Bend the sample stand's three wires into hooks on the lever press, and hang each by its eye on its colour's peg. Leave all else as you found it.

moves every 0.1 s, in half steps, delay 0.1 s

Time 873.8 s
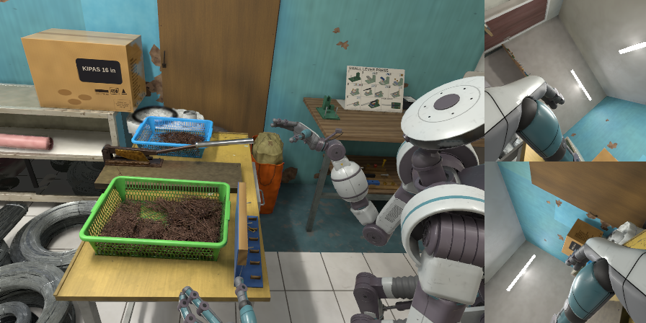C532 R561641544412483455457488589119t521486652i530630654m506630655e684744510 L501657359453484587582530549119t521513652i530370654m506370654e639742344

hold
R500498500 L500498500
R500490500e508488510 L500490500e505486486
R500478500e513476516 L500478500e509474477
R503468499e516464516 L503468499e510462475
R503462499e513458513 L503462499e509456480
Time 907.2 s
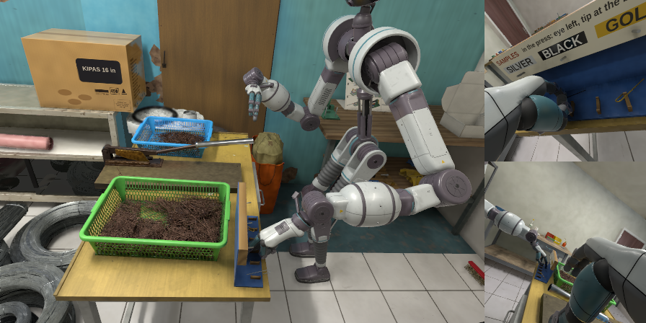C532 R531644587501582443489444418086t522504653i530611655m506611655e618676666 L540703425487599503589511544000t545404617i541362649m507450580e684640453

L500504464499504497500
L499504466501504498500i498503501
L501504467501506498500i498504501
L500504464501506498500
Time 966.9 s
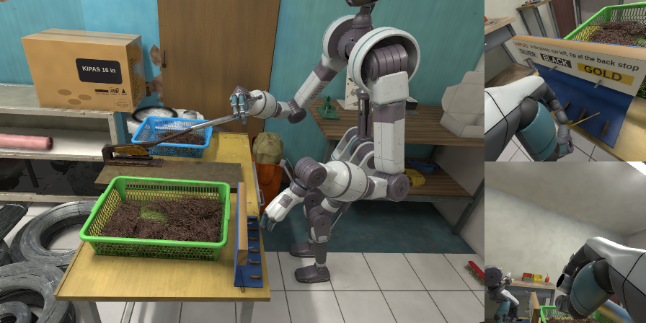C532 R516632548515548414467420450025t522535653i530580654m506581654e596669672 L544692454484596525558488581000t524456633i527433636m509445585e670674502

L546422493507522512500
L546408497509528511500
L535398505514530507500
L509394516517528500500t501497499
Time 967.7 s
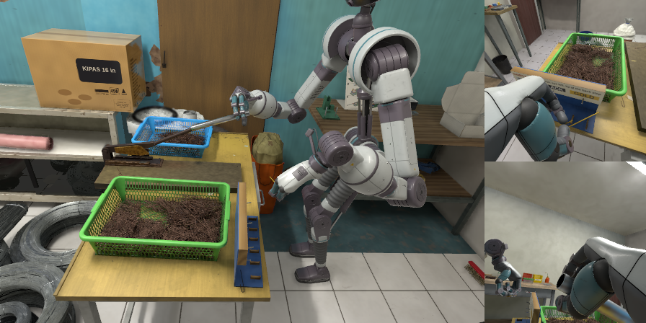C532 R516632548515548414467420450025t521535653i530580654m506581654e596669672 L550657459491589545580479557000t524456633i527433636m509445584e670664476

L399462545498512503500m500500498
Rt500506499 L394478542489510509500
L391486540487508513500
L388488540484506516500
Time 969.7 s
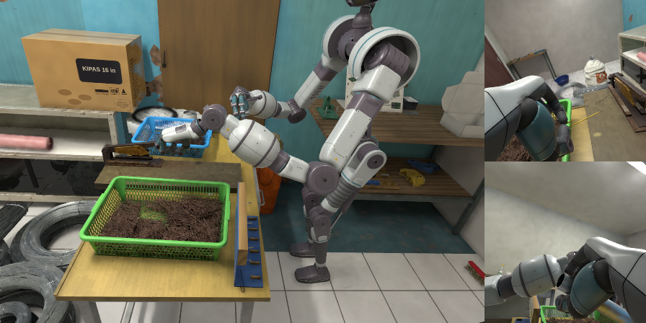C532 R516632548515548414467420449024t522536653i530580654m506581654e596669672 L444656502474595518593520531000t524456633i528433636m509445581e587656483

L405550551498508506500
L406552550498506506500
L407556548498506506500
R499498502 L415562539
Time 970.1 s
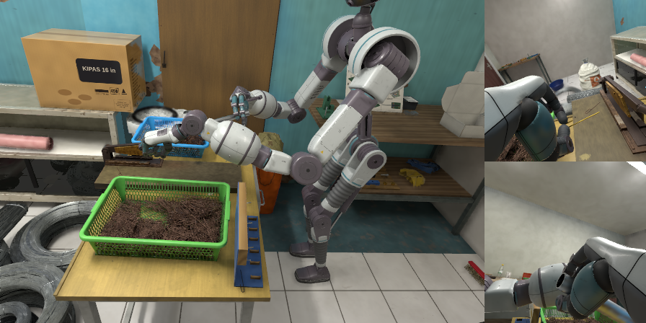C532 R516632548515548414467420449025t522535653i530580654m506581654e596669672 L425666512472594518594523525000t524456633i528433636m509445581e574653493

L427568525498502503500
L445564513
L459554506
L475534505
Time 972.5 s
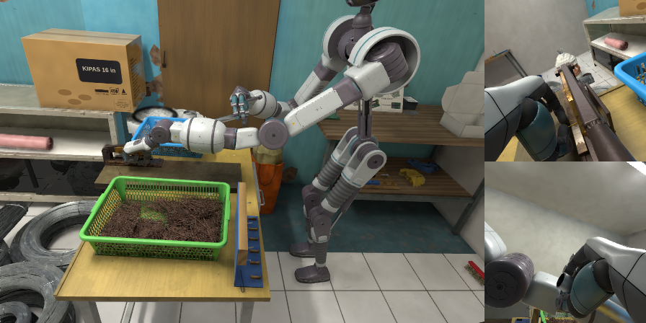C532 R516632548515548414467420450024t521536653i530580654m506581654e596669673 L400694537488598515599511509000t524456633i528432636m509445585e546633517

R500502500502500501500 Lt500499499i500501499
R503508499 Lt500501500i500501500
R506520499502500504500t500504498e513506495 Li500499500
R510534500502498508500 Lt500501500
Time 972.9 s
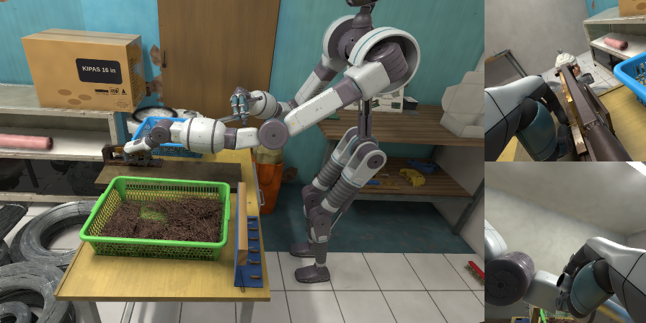C532 R517633548514548414468420450024t521536653i530580654m506581654e597669673 L400694538488598516599511509000t524456633i528432636m509445585e546633517

R514550500500498510500 Lt500501500i500498500
R518562502502500511500 Lt500504500i499494500m500500503
R518568502502500511500t500503500 Lt500507500i499491499m500500505
R518570502503498514500 Lt500510502i498489500m500500506
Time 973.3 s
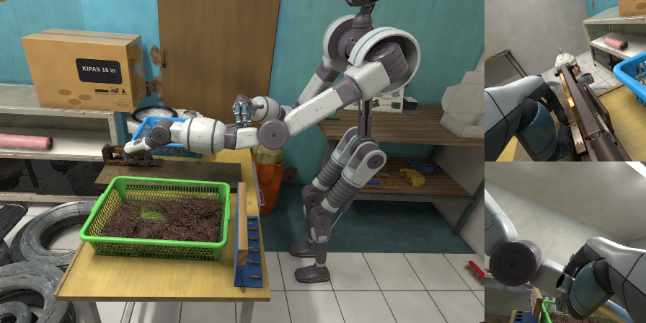C532 R520644548510549414473418450024t522536652i530580654m506581654e603672671 L400694538488598516599511509001t524459633i527428636m509445586e546633517

R516570501501498513500e536512486 Lt500507501i499492500m499500505
R513566502501500513500e535512485 L500500500499500497500t500502500i499496500
R512562501502500511500e528510487 L500500500498500496500
R511554502503498509500t499504500e519506493 L500500500498500496500m500500501
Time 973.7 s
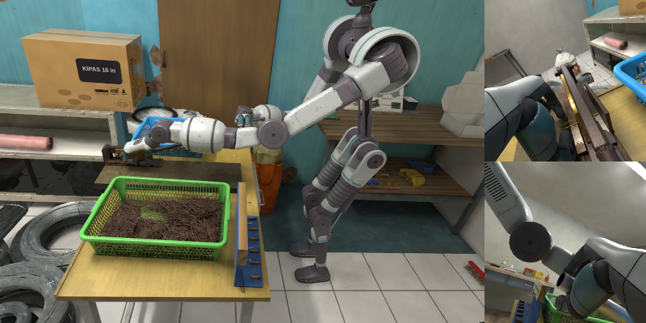C532 R522657548506549413481415451023t522537653i530580654m506581654e612675667 L400694538489598515599510509013t524466634i526419635m508446592e546632517

R509552501504498508500t499499500 L500502500498500496500
R506544499502500508500t500497500 L498500499499500494500
R506542499500500507500t500497500 L498498499499498494500
R506544499501500506500 L501500498498498496500
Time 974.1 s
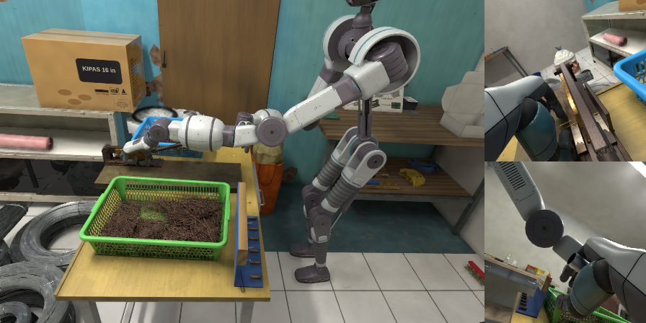C532 R523666548503550413486414450024t521537653i530583655m506581654e615676666 L400694538492599514599507508013t524465633i526419635m508446593e544630518

R506550499501500506500t500499501 L500502500498500496500
R507558497500500507500i500492499
R508564496497500508500i500487499
R509570494497500508500i500482499
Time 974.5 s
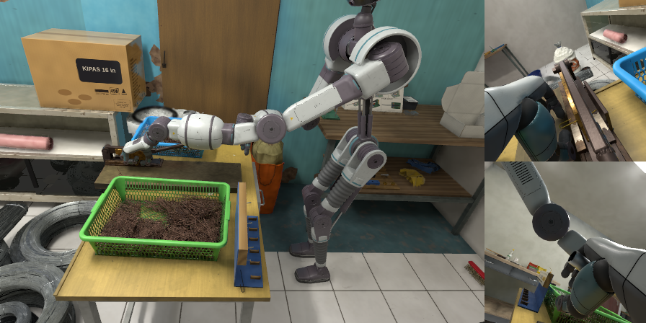C532 R523669549502552415489415448032t521535653i530594655m506581654e615676666 L401694538494599513600504509013t524465633i526419635m508446593e543628519

R508570491i499478498 L494498498
R506564492493502507500i499475497
R506560492492502509500i499473496
R506558492i500472496
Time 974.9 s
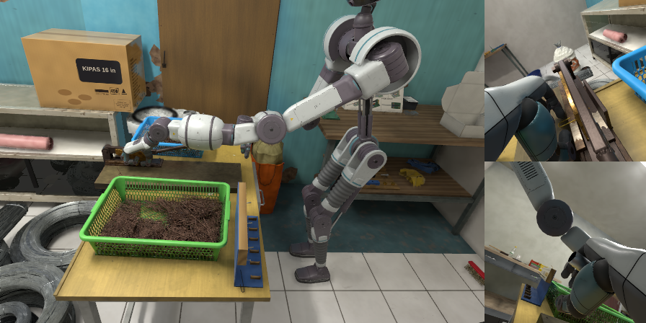C532 R524673549501554416490416447030t521535654i530591656m506581654e615676667 L402694538494599513600504509013t524465633i526419635m508446593e543629519

R504554493i500473495
R504554493491500506500i500475495
Ri499477495
R505550496i499478495
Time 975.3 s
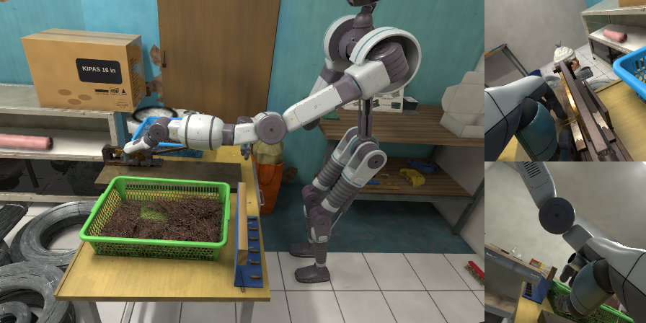C532 R524675549501554416491416446025t521535654i530581655m506581654e616676667 L402694537494599513600504509013t524465633i526419635m508446593e543629519

hold
Ri500480495
R505550496488500507500
Ri500481495
Ri500482495
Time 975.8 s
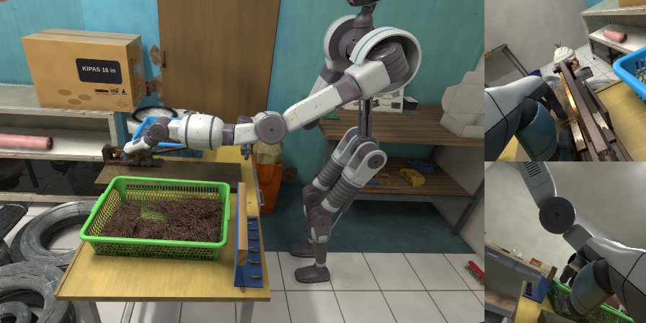C532 R524675549501555416492417445024t521535654i530579655m506581654e615676667 L401694537494599513600505509013t524465633i526419635m508446593e543629519

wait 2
Ri500484496 L493500500
Ri500485496 L489500498
Ri500486497
Ri499486497
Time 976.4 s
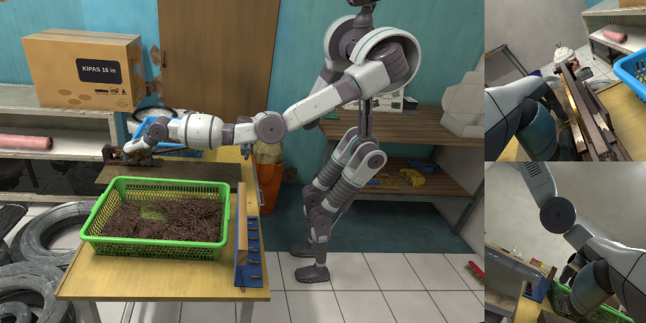C532 R524675549501555416492417445023t521535654i530577654m506581654e615676667 L401694537494599513600505509013t524465633i526419635m508446593e542628519

Ri499487497
Ri499487497
hold
R505538496489500502500e531514461
R502516497488500499500i500487497e526512469
R501492496488500497500e517508478
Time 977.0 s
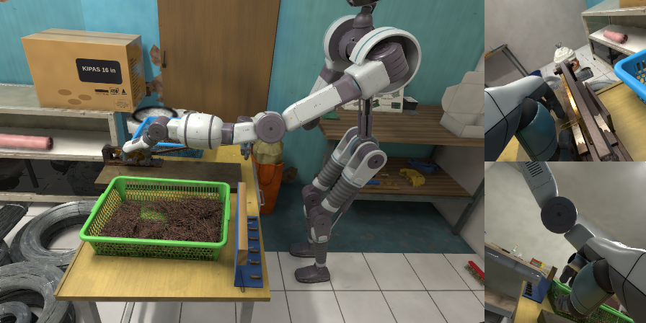C532 R524675549501555417491417445024t521535654i530579654m506581654e615676667 L401693537494599513600505509013t524465633i526419635m508446593e542628519

R498470496487502494500i500490498e509504487
R498462499489502495500i500495499e505500489
R499470502491500496500i500506502
R502488501i500511502
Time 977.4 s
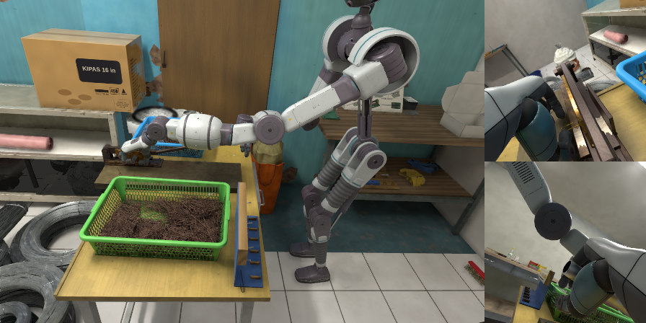C532 R523669548503552415487416448018t521535654i530567652m506581654e615676666 L399693537494599513599505509013t524465633i526419635m508446593e542628519

Ri500511502
Ri500507501
hold
hold
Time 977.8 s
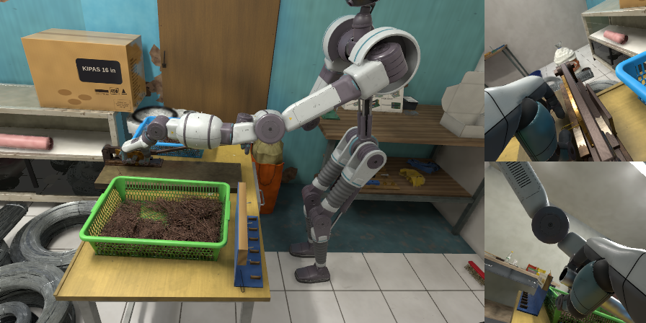C532 R523667548503550414487415450024t521535654i530579654m506581654e615676666 L400693537494599513599505509013t524465633i526419635m508446593e542628519

hold
L502508501
hold
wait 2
L503508499
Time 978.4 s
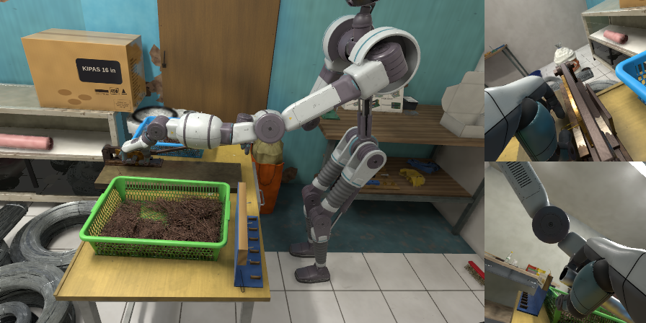C532 R523667548503550414487414450024t521535654i530580654m506581654e616676666 L400693537494599513600505509013t524465633i526419635m508446593e542627519

hold
hold
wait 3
L502506501
L506506502
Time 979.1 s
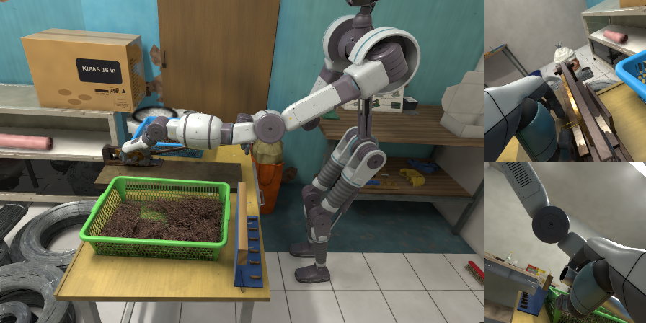C532 R523667548504550414487414450024t521535654i530580654m506581654e616676666 L400693537494599513600505509013t524465633i526419635m508446593e542627519

L508508503
hold
hold
hold
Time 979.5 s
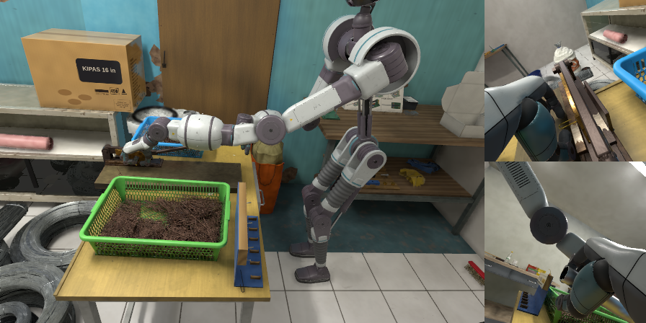C532 R524667548504550414487414450024t521535654i530580654m506581654e616676666 L401694538494599513600505509013t524465633i526419635m508446593e543629519

hold
Li500501500
R500500500501500498500 Lt500496500i500505500
R500498500 Li501505500
R500496500 Li501505500
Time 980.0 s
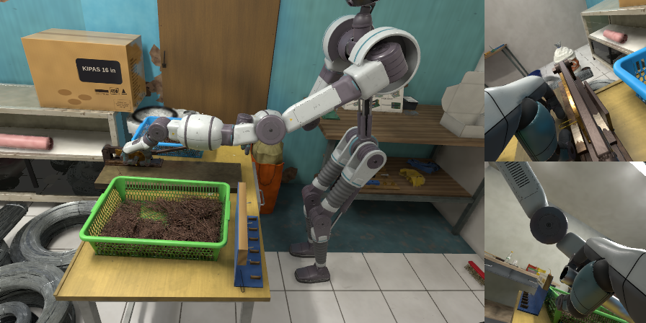C532 R524667548504550414486415449024t521535654i530580654m506581654e616676666 L401694538494599513600505509009t524463633i526421636m508446593e543629519

R500494500 Lt501498500i501505500
R500492500 Lt500498500i500505500
R498490499499500497500 Lt500497500i500505500
R498486499 Lt500496500i501505500
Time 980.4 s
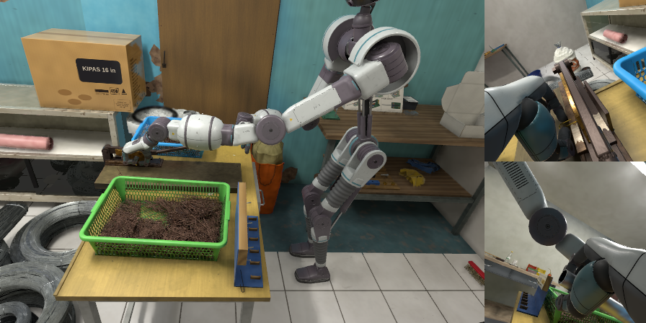C532 R523666548504551414486415449024t521535654i530580654m506581654e615676666 L401694538494599513600505509003t524460633i527428636m508446593e543629519

R496474499499500494500 Lt500496500i501505500
R494460501500500493500 Lt500496500i500500499
R490436500501500488500e472492513 Lt500500499i500501499
R486422500502500487500t500505499e462488517 L501500498t500498498i500503498m500500499
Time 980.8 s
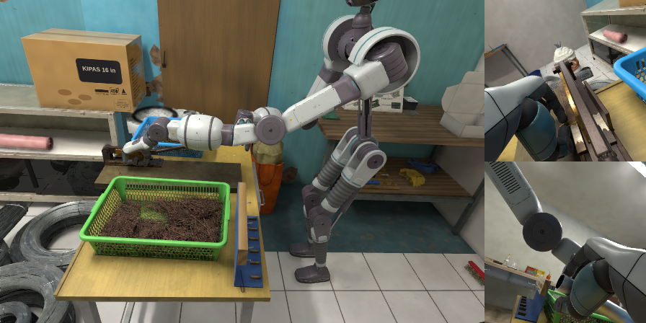C532 R523660548506550413482415450029t521531654i530580654m506581654e613675667 L401694538494599513600505509000t524457634i527430635m508446593e543629519

R480408501503500485500t501506498e449482518 Lt501498498i501505498m500501496
R476400500502500482500t501507498
R471398500501500481500t500507498 Li500503499m500500496
R470404501501500481500t500507499 Lt500497499m500500496
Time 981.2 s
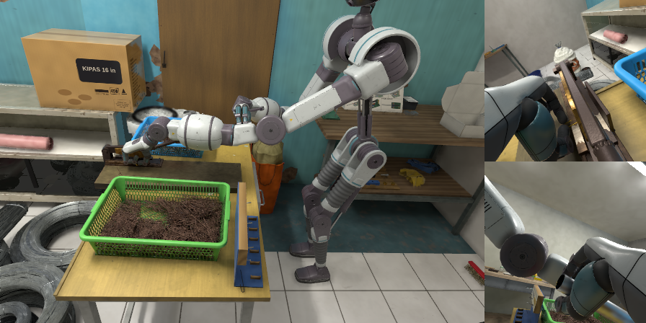C532 R519642548512549414473418450027t522533653i530580654m506581654e604672670 L401694537494599513600505509000t524457633i528433634m508446589e543629518

R470410501501500484500e432472512 L502498501m500500496
R470420501503500485500e437472508 L500490500m500500496
R474438502502500489500t500506499 L500486500
R482456502501500491500t499506500 L501484498m500500497
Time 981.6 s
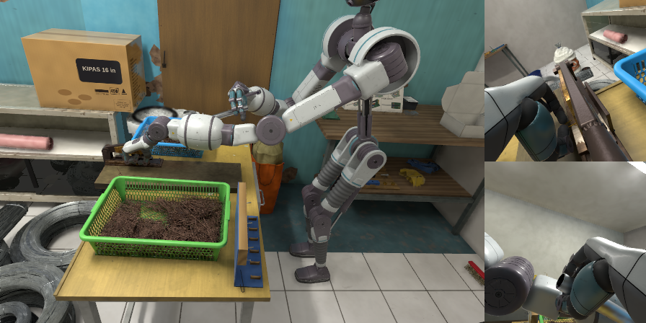C532 R514625548517548414463422449025t522535653i530580654m506581654e591667672 L401693537494599513600504509000t524456633i528433635m508446584e543629518

R487474501 L501490488
R492486502 L502498475m500499498
L502498458
Rt500504499 L503496449
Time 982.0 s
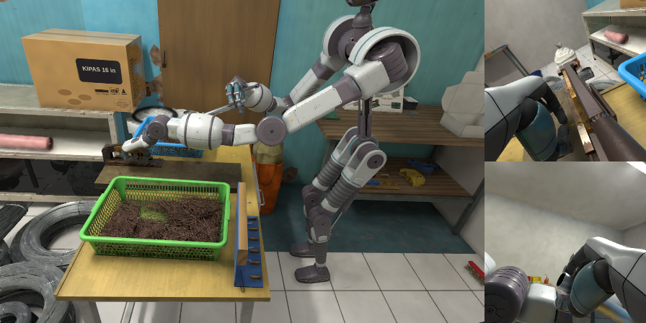C532 R512620548518547414461423450023t521536654i530580654m506581654e587665673 L401691534494599513600505509000t524456633i528433635m508445582e543629517

L504488445
L503484446
L503484453
L501488467
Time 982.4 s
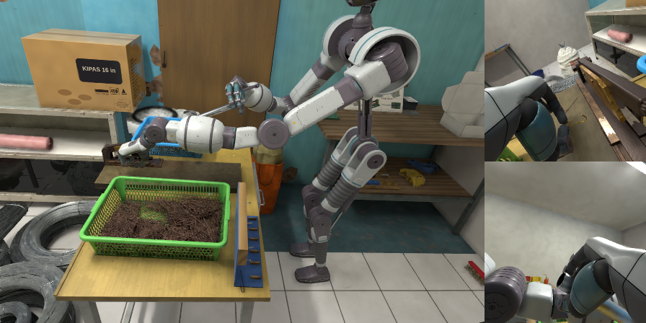C532 R512620548518547414461423450024t521536653i530580654m506581654e587665673 L402688523494599513600505509000t524456633i528433635m508445581e544629511

Rt500503499 L501492481
hold
hold
hold
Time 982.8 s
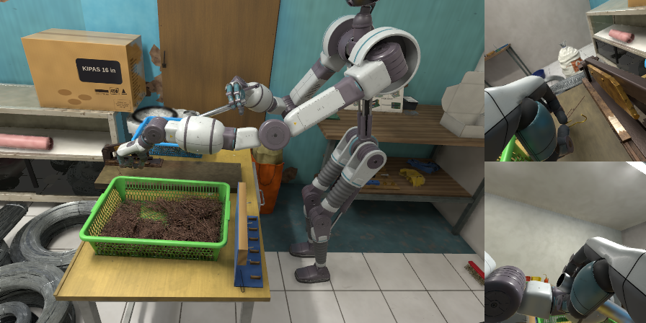C532 R512620548518547414461423450024t521535653i530580654m506581654e587665673 L402687520494599513600505509000t524456633i528433635m508445581e545629508

R499498502503498499500
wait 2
R499500502
hold
L500498500
L499496502
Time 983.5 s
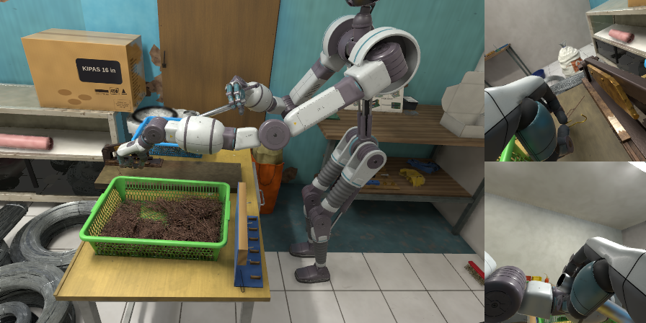C532 R512620548519548414461423449025t521535653i530580654m506581654e586665673 L402687520494599513600505509000t524456633i528433635m508445581e545629508

hold
hold
hold
Rt500504500 L520488492499504502500
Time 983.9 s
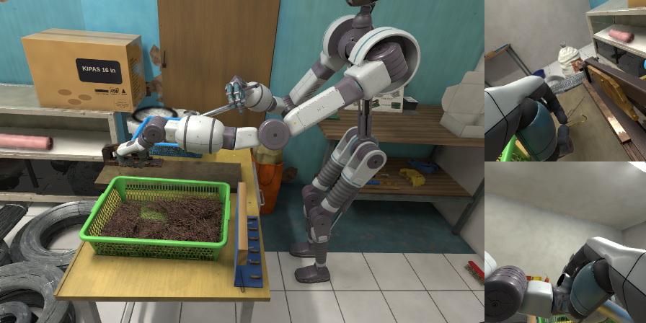C532 R512620548519547414461423449025t521535653i530580654m506581654e586665673 L402686520494599513600505509000t524456633i528433635m508445581e545628508

L540472484499510504500
L563456471498516506500e564552427
L574444466497520508500
Rt499505499 L584438462497522508500
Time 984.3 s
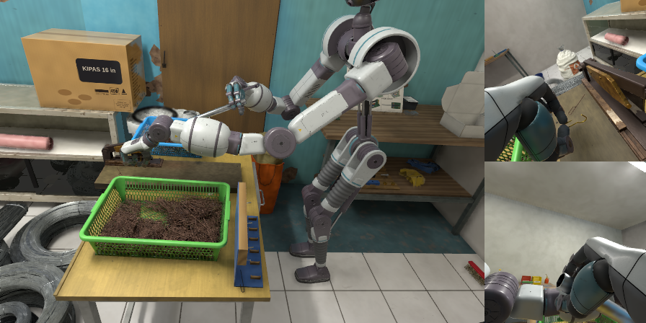C532 R512620548519547414461423449025t521535654i530580654m506581654e586665673 L408681517492599512600508503000t524456633i528433635m508445581e552635501

L588438463500524507500
L590436460500524507500
Rt500505499 L591438458499524509500
L592440456496526509500
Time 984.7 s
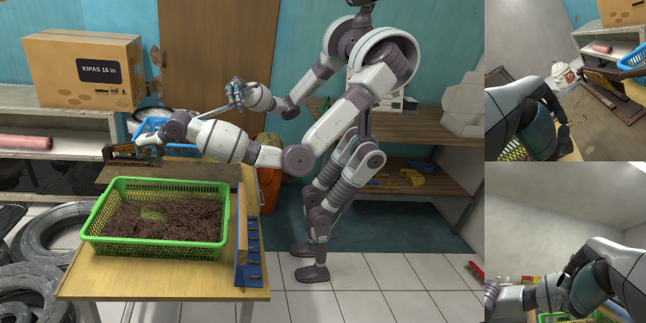C532 R512620548519547414461423449025t521535654i530580654m506581654e586665673 L425668509487599512598514487000t524456633i528433635m508445581e567643484

L592444454495526511500
L593446452495526514500
R499502502 L594450450496526517500
R504512501501500503500 L598454448494528520500
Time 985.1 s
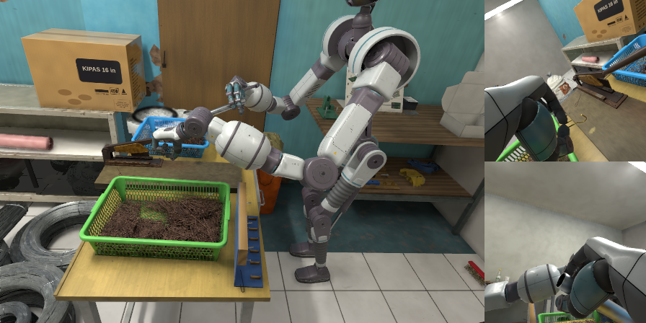C532 R512620548519547414461423449024t521536653i530580654m506581654e586665673 L443657500480597510593522470000t524456633i528433635m508445581e584644468

R509526501501500506500 L599460446490528522500
R516540501502500508500 L598466445490528525500
R516544501502498508500t500504499 L593468445489526527500e613484437
R516544501502498508500 L591474444489526527500e615484445
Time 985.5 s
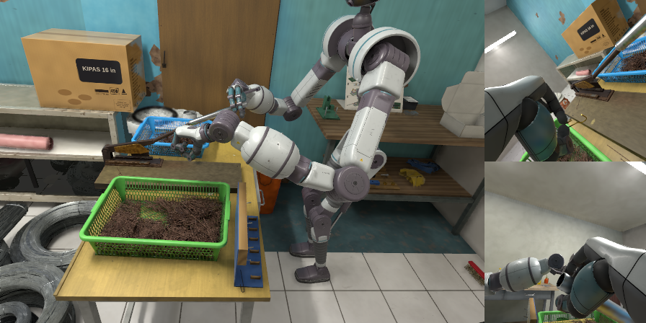C532 R513624548517548414463422450024t521536653i530580654m506581654e590666673 L462648490466594508581534452000t524456633i528433635m508445581e605643452

R512536501503498507500t501504499 L591476444491526528500e614482454
R507522500502500504500 L590478442490526529500e613482461
L589476444490524529500e609488475
L589478444488524528500e600498491
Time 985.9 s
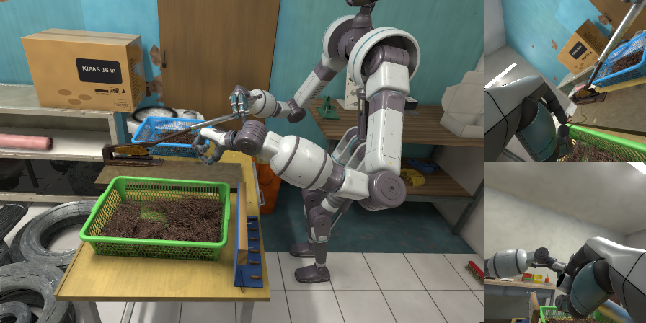C532 R516631548515548414467420450024t522535653i530580654m506581654e595669672 L479642479449586509563544436000t524456633i528433635m508445581e628640442

Rt500504499 L587478443488524528500e592508507
L587480443488524528500e583518520
R499500502 L590482445487524530500
L595494453483522529500
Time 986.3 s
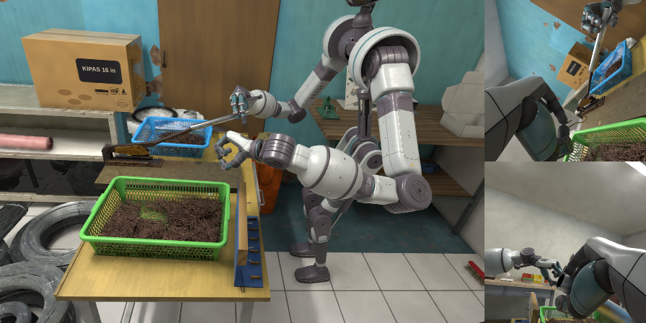C532 R516632548515548414467420450025t522535653i530580654m506581654e596669672 L497637468434574511542549423000t524456633i528433635m508445581e647641443

L599508461479518527500
L602530478474510524500
L602546492470504523500
L599562507465498520500
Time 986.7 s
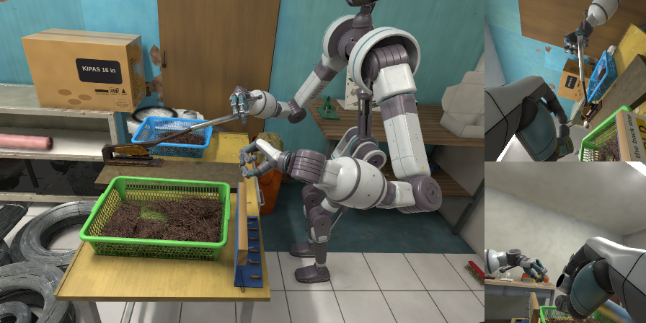C532 R516632548515548414467420450024t522535653i530580654m506581654e596669672 L516637460422562510523544413000t524456633i528433635m508445581e664648452

Rt499504500 L592570514464494517500
L575580517466494518500
L552586516469498518500
Rt500505499 L508584510473506515500
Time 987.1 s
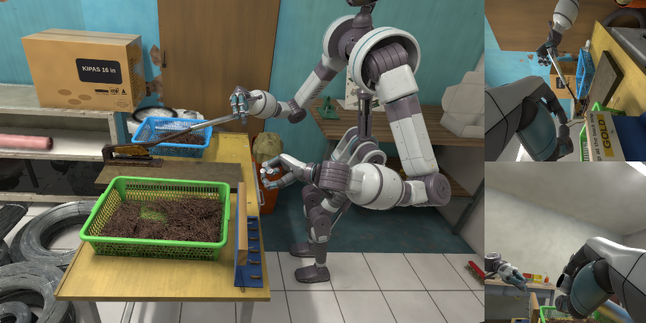C532 R516632548515548414467420450025t521534653i530580654m506581654e596669672 L534651461414551494521525405000t524456633i528433635m508445581e685655471

Rt500505499 L472576505478512514500
L457560500485514512500
L464544500490510508500
Rt500505499 L481520499
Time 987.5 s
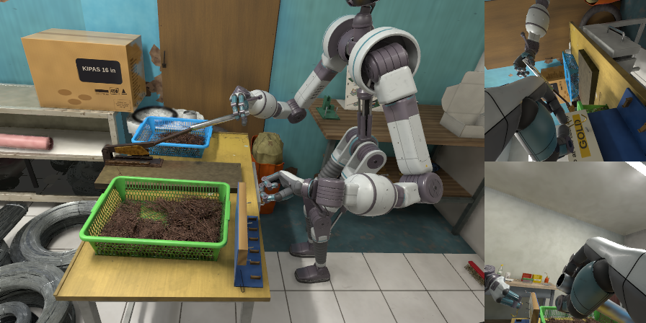C532 R516632548515548414467420450025t521535653i530580654m506581654e596669672 L531666463408539493513511401000t524456633i528433635m508445581e684660480

R500498500502498501500 L494508501498502499500
hold
hold
hold
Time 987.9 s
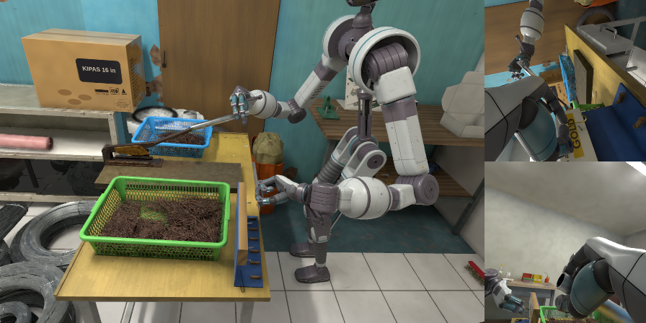C532 R516632548515548414467420450024t521536653i530580654m506581654e596669672 L529668463408538494510509401000t524456633i528433635m508445581e682661479

L491502496500498500500
L480506494
L473508494
L475508498
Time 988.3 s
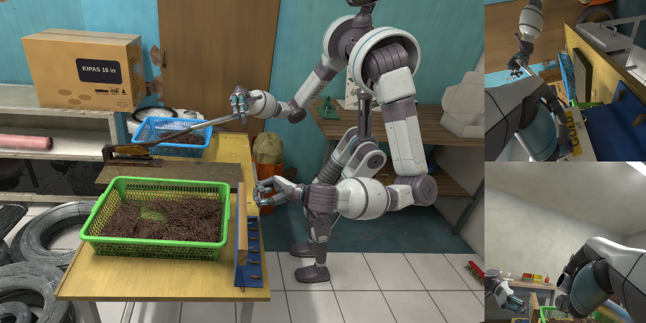C532 R516632548515548414467420450024t521536653i530580654m506581654e596669672 L526669462408538493511509401000t524456633i528433635m508445581e680661479

L478506500
R499498502t499504499 L482506502
L486504503
L493504503
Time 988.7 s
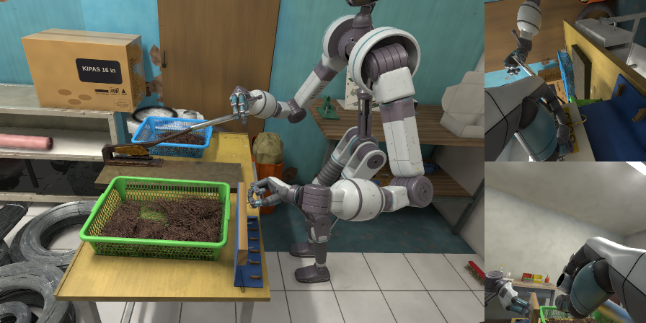C532 R516632548515548414467420450024t521536653i530580654m506581654e596669672 L522670462408538494511509401000t524456633i528433635m508445581e676662478

L501506503
L503510502
L504512501
L504510501
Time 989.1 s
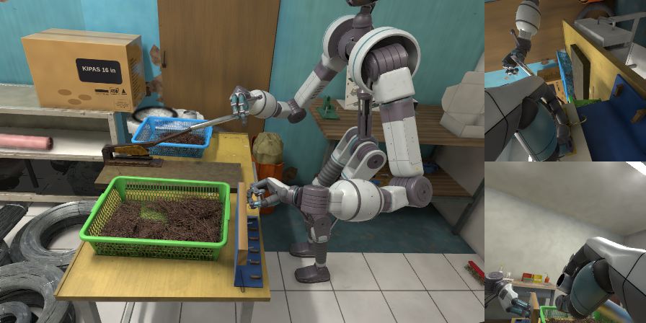C532 R516632548515548414467420450024t521535653i530580654m506581654e596669672 L522672462408538493511509401000t524456633i528433635m508445581e676663478

L504508501
L503506499
hold
Rt500504500
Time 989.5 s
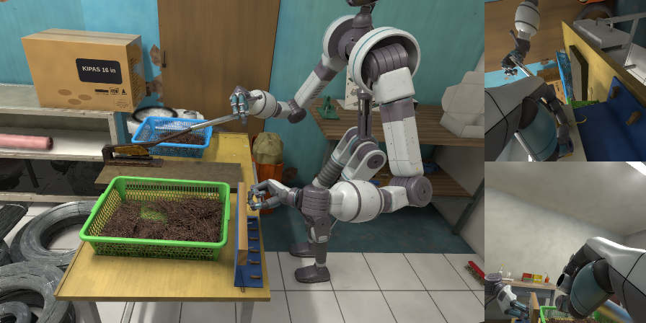C532 R516632548515548414467420450024t521535653i530580654m506581654e596669672 L523674462408538493511509401000t524456633i528433635m508445581e676663479

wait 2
Lt500499500i500502500
Lt500501500i500501500
Rt500506499 Li500499500
hold
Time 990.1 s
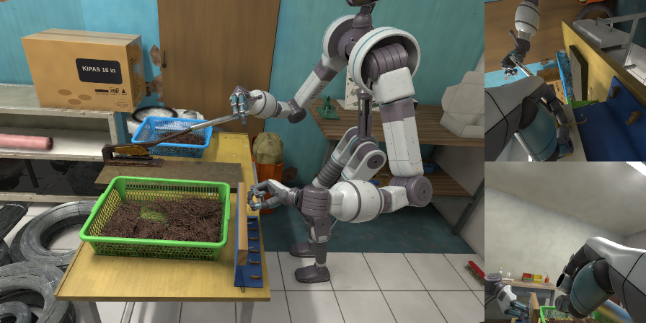C532 R516632548515548414467420450025t521534654i530580654m506581654e596669672 L523673462408538493511509401000t524457633i528433635m508445581e676663479

Lt500501500i500498500
Lt500504500i499493500m500501504
Lt500507500i499490500m500500507
Lt500508500i498490500m500500508
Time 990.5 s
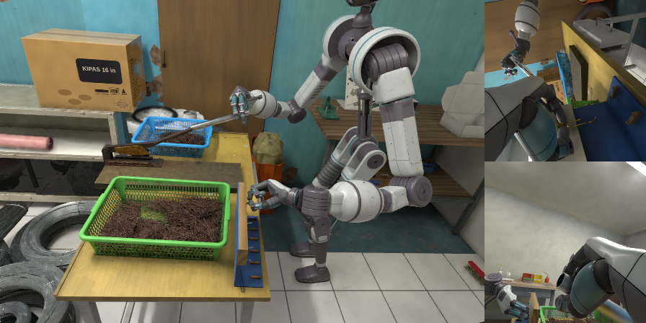C532 R516632548515548414467420450025t521535654i530580654m506581654e596669672 L523673462408538493511509401002t524459633i527428635m508446583e676663479

Rt499506498 Lt500505500m500500507
Lt500501500
L509496501i500499500
L526488501m500500501
